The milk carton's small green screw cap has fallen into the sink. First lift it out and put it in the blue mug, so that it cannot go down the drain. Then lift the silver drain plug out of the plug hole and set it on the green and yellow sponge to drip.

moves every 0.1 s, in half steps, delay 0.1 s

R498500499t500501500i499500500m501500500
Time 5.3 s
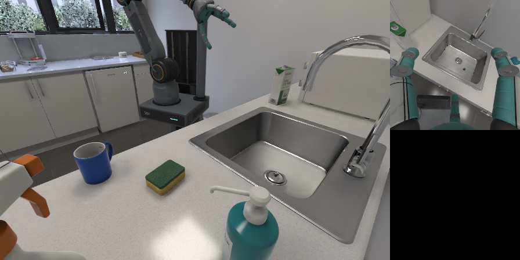C530 R526506456568559458436520425142t500418647i571541647m429541647e416469524

R502508492502502501500t500512500i490494500m510494500
R505520483506502502500
R512540468511506505500t500510499i491495499m509495499
R518558453514508509500t500507499i491495499m509495499
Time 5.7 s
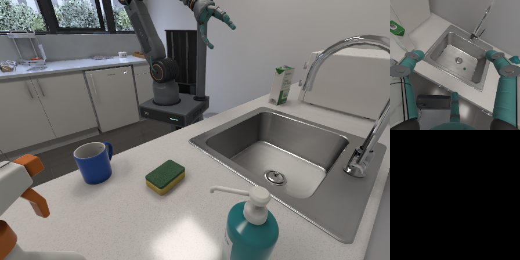C530 R526508454568560458436521426125t500429647i561535647m439535647e417468524

R525574441518512510500t500506500i490495500m510495500
R528582429520514510500t500506500i490494500m510494500
R530588423521514513500t500506500i489494500m511494500
R531590420519516512500t500507500i490494500m510494500
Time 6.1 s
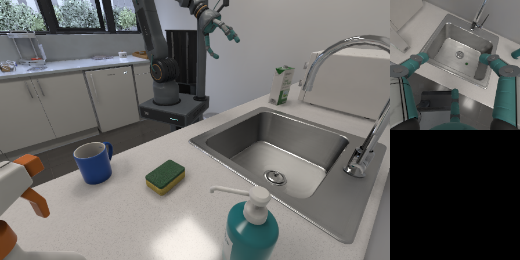C530 R531521444561569461429525434103t500437647i550529647m450529647e431462520

R533590420517516514500t500508500i490494500m510494500
R533588420517516514500t500508500i490494500m510494500
R533588420515516513500t500509500i490494500m510494500
R532590422515516513500t500509500i490494500m510494500
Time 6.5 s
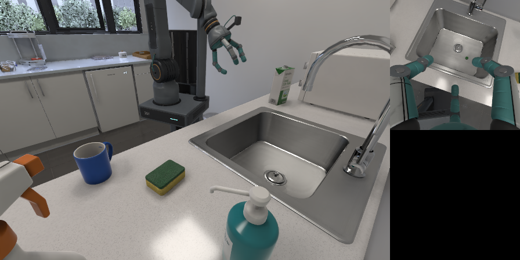C530 R536537430551578464422525443078t500447646i538522647m462522647e450456505

R532590422513516512500t500511500i490494500m510494500
R530590423513516512500t500512500i490494500m510494500
R529592425511516512500t500512500i496497500m504497500
R527594427511516512500t500512500i496497500m504497500
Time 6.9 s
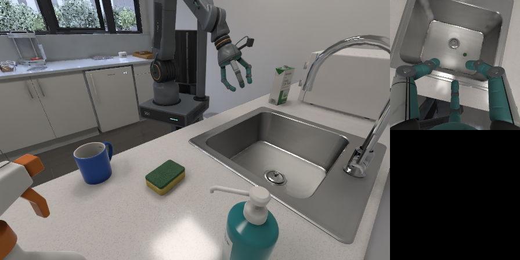C530 R542553417542585467415524453051t500460647i526515647m474515647e468457488

R526598429511516512500t500506500i499499500m501499500
R523598432512514510500t500506498i488493496m512493496
R520602435512514510500t500505500i498500500m502500500
R517604438512514510500t500508498i490495496m510495496
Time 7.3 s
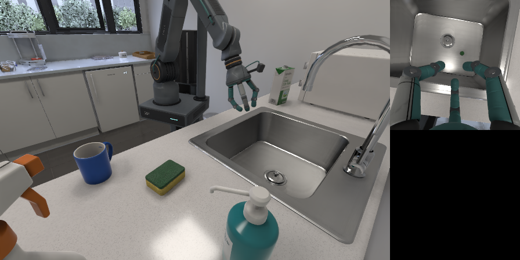C530 R547571404533590470409521463034t500470646i520511645m480511645e483463470

R516606442511514512500t500516494i483490491m517490491
R513608445511512512500t500500501i504502502m496502502
R511610449514512510500t500495503
R509612450514512510500
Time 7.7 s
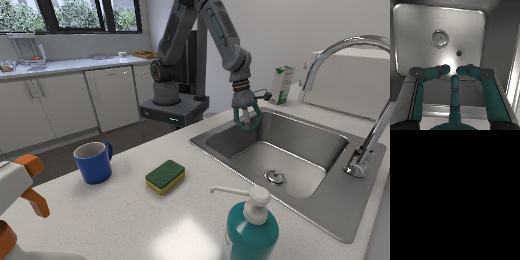C530 R549590394524594474405516472019t500479644i514508643m486508643e496474455

R510612455514512510500
R508614459513510512500i502501500m498501500
R509610465515508513500
R509604471515506513500
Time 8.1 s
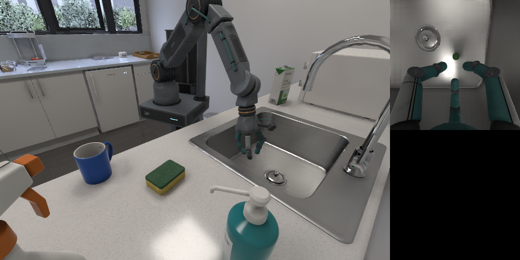C530 R551610386515597482403512480037t500474647i523513647m477513647e505489441

R508584480512504510500
R506564487508504507500
R504538493505502504500
hold
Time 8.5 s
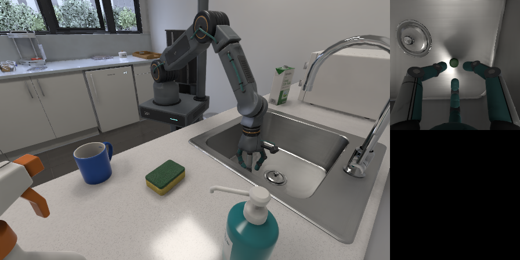C530 R552625383509599489402507483037t500474647i523513647m477513647e512504432

R500504500
hold
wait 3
R498496501
R498494501
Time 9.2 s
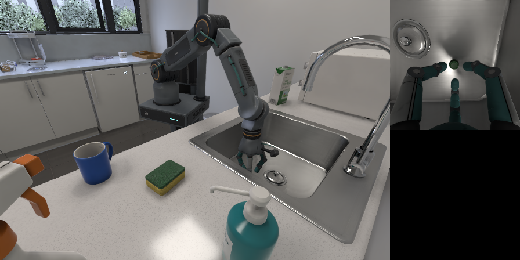C530 R553626383509599489402507483037t500474647i523513647m477513647e513507431

hold
hold
hold
R500506500503500503500
R502516501508500507500
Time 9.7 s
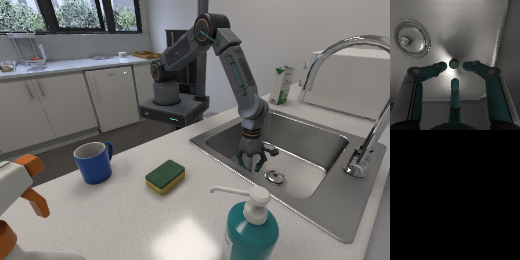C530 R552626383509599489402507483037t500474647i523513647m477513647e512506431

R504530501514500510500
R504538501517500514500
R501538502514500510500
R499532502508500507500t500501500i499500500m501500500
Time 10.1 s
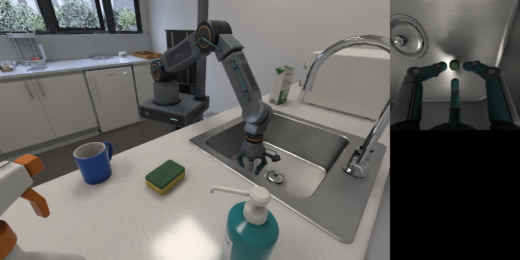C530 R553630383503600496401503483037t500474647i523513647m477513647e515513429

R499526502503500503500t500504498i495497498m505497498
R500520500t500503500i497498500m503498500
Rt500503499i496498499m503498499
R498504499t500505499i494496498m506496498
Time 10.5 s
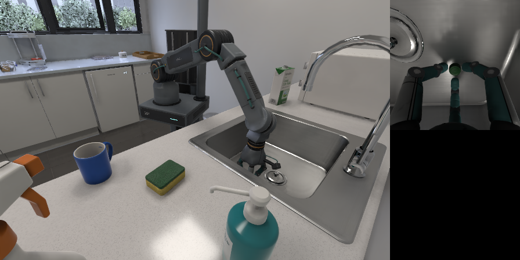C530 R553636383500600500401500484030t500476646i520511646m480511646e516518427

Rt500501500i499499500m501499500
Rt500499501i502501501m498501501
Rt500498501i503502502m497502502
Rt500503501i498499501m502499501
Rt500504500i496498500m504498500
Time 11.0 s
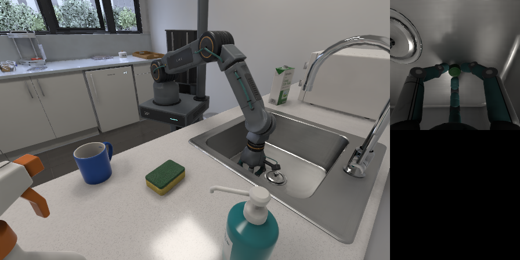C530 R553637383500600500401500484029t500478646i519511646m480511646e517519427

Rt500505500i495498500m505498500
Rt500501499i498499499m502499499
Rt500504498i495497497m506497497
Rt500507497i491494495m510494495
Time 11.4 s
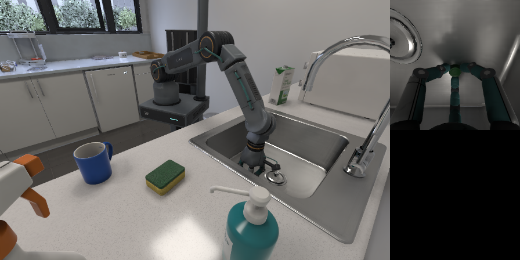C530 R553637383500600500401500484024t500480647i517510647m482510647e517519427

Rt500509496i488494494m511493494
Ri489494495
hold
hold
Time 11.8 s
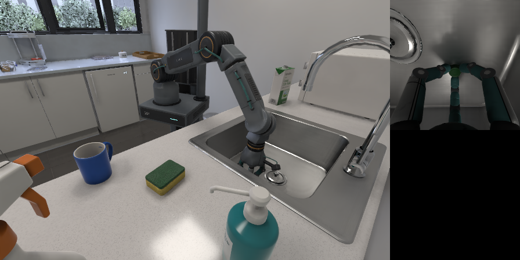C530 R553637383500600500401500484022t500481646i516509646m483509646e517519427

R498486501497500497500
R497472503494500494500
R493450504490500491500
R489430503485502489500
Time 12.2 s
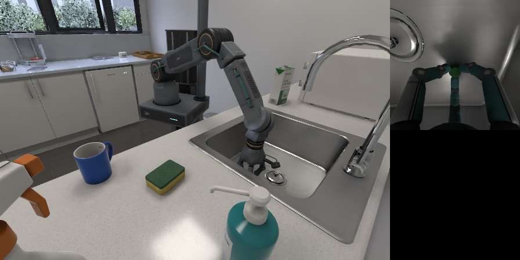C530 R553634383502600497401502483022t500481646i516509646m483509646e516517428

R480406502481504486500
R471390506478504483500
R459380504478506483500
R451378504479508485500
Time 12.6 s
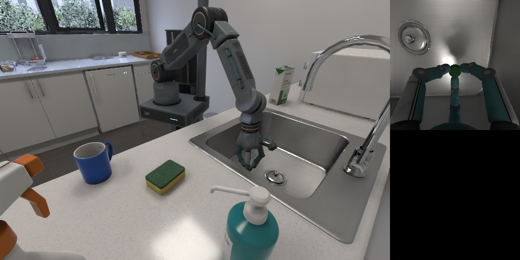C530 R550618383511598486402509485022t500481646i516509646m483509646e510501433

R441382501483510488500
R433386500485512489500
R425390498486512490500
R421394492488514492500
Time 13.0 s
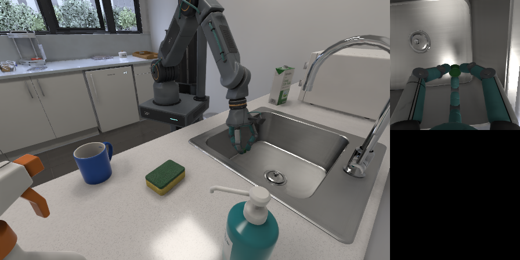C530 R540598383517595474402515489022t500481646i516509646m483509646e498483443

R416400489490516493500
R410406485491518495500
R404412479493520496500
R399418473495520496500
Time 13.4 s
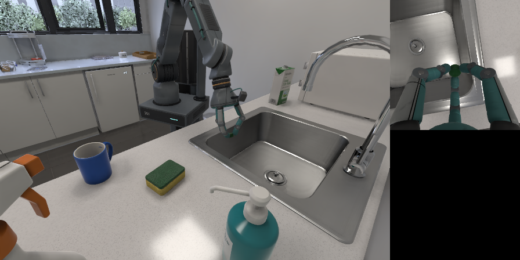C530 R525580381519592466402519498022t500481646i516509646m483509646e485471452

R395428468497522497500
R390436464498524499500
R386444461500526500500
R385450458502526501500
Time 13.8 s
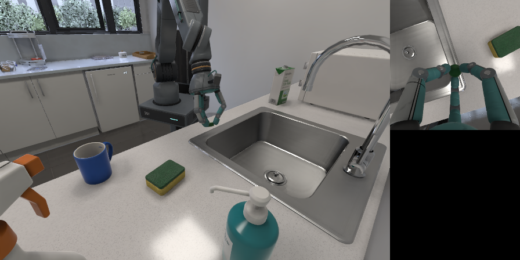C530 R507568375516591462403521511022t500481646i516509646m483509646e474466458

R384458456502526501500
R382464453501526502500
R381472453503526503500
R381476453503526503500
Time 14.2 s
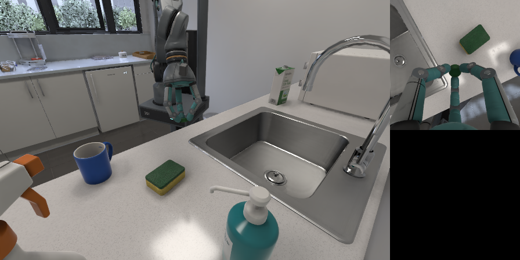C530 R487561367510592462406521526022t500481646i517509646m483509646e467464459

R379482450504526501500
R379486450504526501500
R379490450504526501500
R379494450504526501500
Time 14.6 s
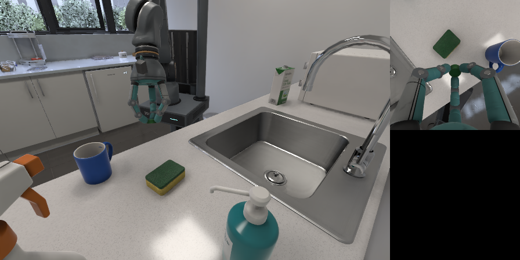C530 R466558359503593463411519541022t500481646i517509646m483509646e461466454

R379500450506526502500
R381506453506526502500
R386512455506524502500
R397516462506520502500
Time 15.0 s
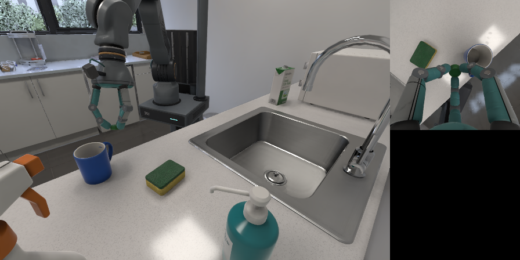C530 R445559350497594467418517555022t500481646i516509646m483509646e454471446

R419518471504516501500
R443516480504510501500
R467510490502506501500
hold
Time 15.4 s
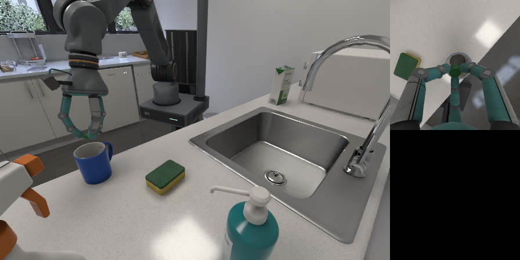C530 R431562345494595470423515562022t500481646i517509646m483509646e448477438

hold
hold
R497512497498500499500
R494526492
R490538491
